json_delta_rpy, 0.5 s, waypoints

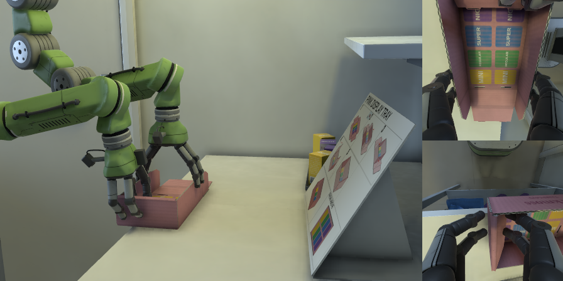R 470 -104 39, 12 13 -98, -2 99 12, 34, tips 18 -20 145, 18 29 146, -18 26 145, -18 -18 144. L 501 58 59, 0 0 -100, -100 2 0, 126, tips 19 76 145, 18 -73 146, -18 -73 146, -18 76 145. Base. Camera 868 -1043 405, -23 95 -21, 97 23 -2

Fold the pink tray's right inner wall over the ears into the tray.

{"right": {"position": {"x": -0.8, "y": -4.9, "z": -3.8}, "rotation": {"roll": -0.5, "pitch": 0.4, "yaw": -0.1}, "grip": 0.25, "thumb": {"thumb_x": 0.0, "thumb_y": 0.2, "thumb_z": -0.1}, "index": {"index_x": 0.0, "index_y": -2.7, "index_z": -0.7}, "middle": {"middle_x": 0.0, "middle_y": -5.7, "middle_z": -1.0}, "ring": {"ring_x": 0.0, "ring_y": 0.7, "ring_z": -0.6}}, "left": {"position": {"x": 0.4, "y": 1.0, "z": -1.5}, "rotation": {"roll": 0.2, "pitch": 0.2, "yaw": 0.0}, "grip": 0.93, "thumb": {"thumb_x": 0.0, "thumb_y": -27.0, "thumb_z": 7.0}, "index": {"index_x": 0.0, "index_y": 45.8, "index_z": 5.1}, "middle": {"middle_x": 0.0, "middle_y": 46.0, "middle_z": 5.0}, "ring": {"ring_x": 0.0, "ring_y": -47.8, "ring_z": 6.4}}}
